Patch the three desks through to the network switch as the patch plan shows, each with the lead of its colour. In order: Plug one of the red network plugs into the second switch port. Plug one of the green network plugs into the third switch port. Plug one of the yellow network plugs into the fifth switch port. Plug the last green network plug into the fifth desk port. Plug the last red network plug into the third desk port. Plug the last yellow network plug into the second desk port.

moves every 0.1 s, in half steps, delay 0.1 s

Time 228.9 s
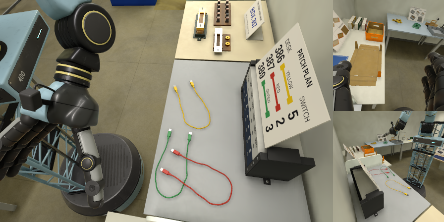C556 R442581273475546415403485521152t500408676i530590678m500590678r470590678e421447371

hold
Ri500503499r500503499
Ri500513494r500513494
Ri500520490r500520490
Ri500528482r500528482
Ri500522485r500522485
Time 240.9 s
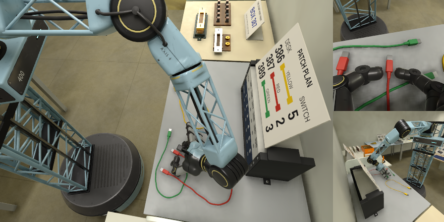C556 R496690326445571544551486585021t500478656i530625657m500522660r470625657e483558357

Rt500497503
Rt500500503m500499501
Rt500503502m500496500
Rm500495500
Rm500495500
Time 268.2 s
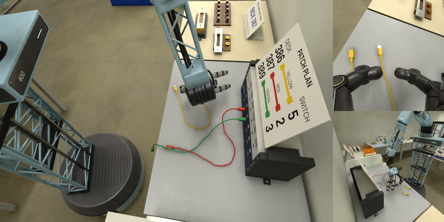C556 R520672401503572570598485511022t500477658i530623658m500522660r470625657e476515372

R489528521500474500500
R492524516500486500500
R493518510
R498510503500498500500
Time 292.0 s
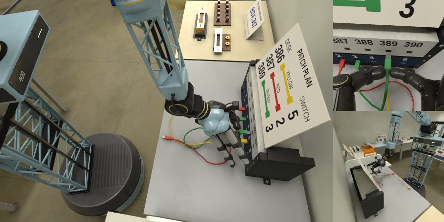C556 R551659334573568494487505401006t500483659i530622660m500512661r470612667e469501340

R510500499
R509500497
R510500499
R508500498
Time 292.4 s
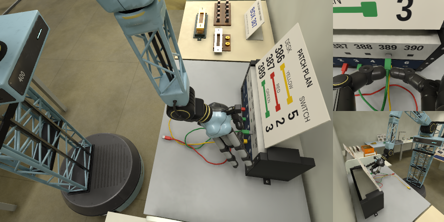C556 R553659334575566497488509401006t500483659i530622660m500512661r470612667e468502334

R508500498
hold
hold
R510502499
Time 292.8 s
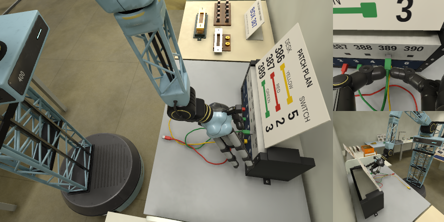C556 R554659334575566497488509401006t500483659i530622660m500512661r470612667e468502334

R513502499499502497500
R517502499497504498500
R524502499496506500500
R531500496496506500500
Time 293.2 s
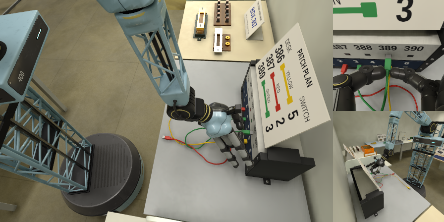C556 R554660334575566496487509401006t500483659i530622660m500512660r470612667e469503336

R527500496496506500500
R530500494i500505495r500505496e509508527
R527502496e506506516
R527502496r500505496e503504507
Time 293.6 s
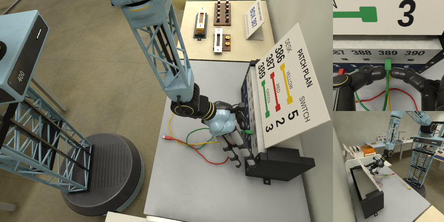C556 R557660334575566492484506402006t500483658i530622660m500513660r470613667e470504341

Rr500505496e502506504
Ri500505495r500505496
Rr500505496
hold
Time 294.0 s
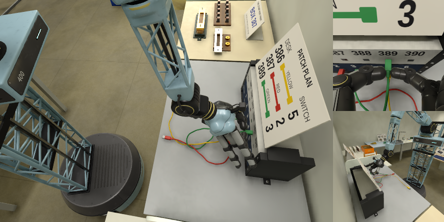C556 R557660334575566491484506402007t500484657i530622659m500514660r470616665e470504342

R518502498
R513500499
R508500498
R506502499500500500500
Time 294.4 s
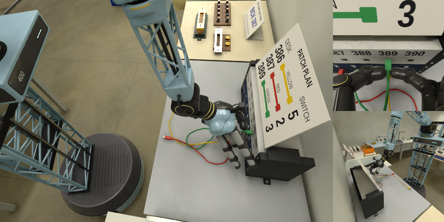C556 R557659334575566491483506402006t500484657i530623659m500513660r470618663e470504342

hold
hold
R504500500t500509495i500503498m500486494r500503498
Rt500499500i500501500m500499500r500501500
R507498500m500501500
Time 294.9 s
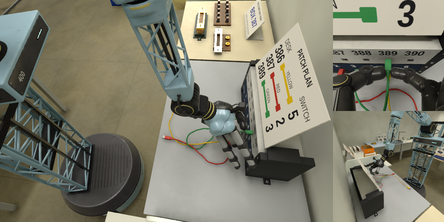C556 R557659334575566491483506402006t500483658i530624658m500513660r470619662e470503342

R504496500t500499500i500499501r500499501
R499488502t500499500
R489482502499496502500t500498500m500501500
R475472503499486502500t500495500m500505500r500502498
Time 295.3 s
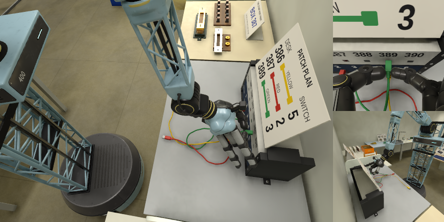C556 R557658334575566492484506401008t500483657i530623659m500514660r470618663e470502342

R462466504499474502500t500493500i500501499m500508500r500504497
R452470504499462502500t500495500m500506500r500505496
R446478506498454503500i500502498r500505496
R446486506498452503500r500505495
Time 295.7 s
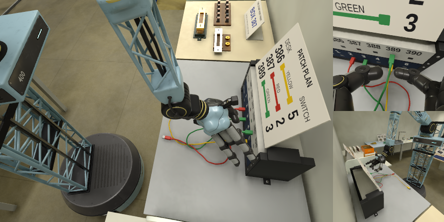C556 R548651335574567506505504400021t500477658i530622659m500521660r470621661e464495333

R451490506498452503500r500503497e462490411
R453494506499452502500i500503497r500503497e465496415
R458496506499454502500r500503497e463502417
R459498504499456502500e464504424
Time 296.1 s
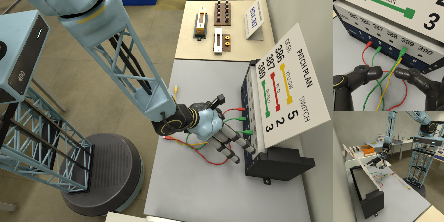C556 R538649338567568529539501408022t500476657i530622659m500521660r470621660e456492316

R462496504499456502500i500504496r500505496e472504441
R462498504497456501500i500504496r500505496e488500478
R462500504497456501500e508498517
R461502508496454502500r500501499e523498549
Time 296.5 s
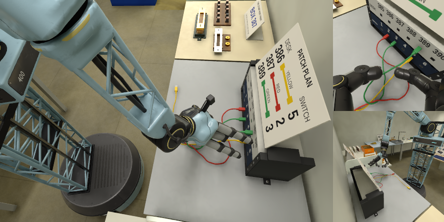C556 R529649339555569547566499424022t500476657i530622659m500521660r470624657e451492306

R457502508496446502500r500501499e532502561
R451504506494440501500e529510547
R449508505496438500500
R452510504496438500500
